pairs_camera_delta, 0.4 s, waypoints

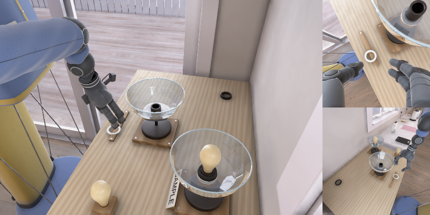R -193 31 897, 14 60 79, 70 50 -50, 68, tips 0 -46 177, 15 44 178, -15 44 178. Base. Camera 713, -1 -78 -63

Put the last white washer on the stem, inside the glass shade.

position x=-5 y=+27 z=+85 rotation rx=-14.2 ry=-12.0 rz=-1.5 grip=+1 thumb thumb_x=+0 thumb_y=+0 thumb_z=+0 index index_x=+0 index_y=-1 index_z=+0 middle middle_x=+0 middle_y=+0 middle_z=+0 | base forward=+0 left=+0 turn_left=+0.0
